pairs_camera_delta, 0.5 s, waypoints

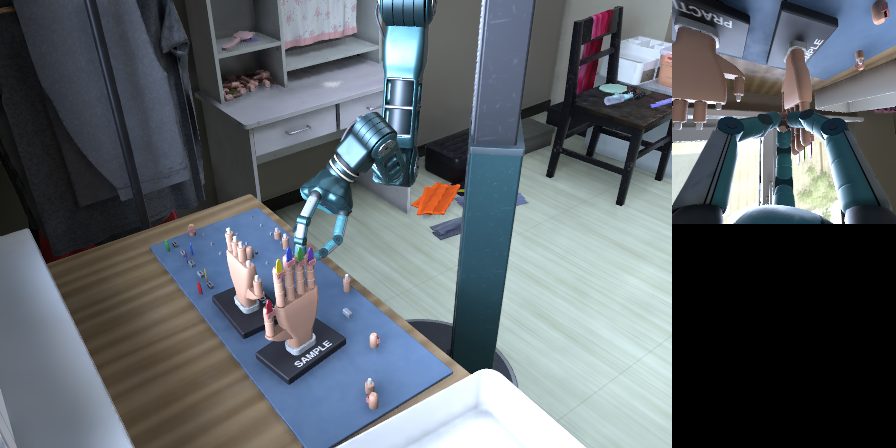R -55 49 1062, -35 90 -26, 59 0 -80, 10, tips 0 -13 151, 11 6 152, -12 7 152. Base. Camera 783, -4 -85 -53

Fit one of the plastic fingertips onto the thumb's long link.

position x=-53 y=+1 z=-4 rotation rx=+28.7 ry=-19.5 rz=-4.9 grip=-1 thumb thumb_x=+0 thumb_y=+19 thumb_z=-12 index index_x=-24 index_y=-15 index_z=-18 middle middle_x=+25 middle_y=-16 middle_z=-19 | base forward=+0 left=+0 turn_left=+0.0
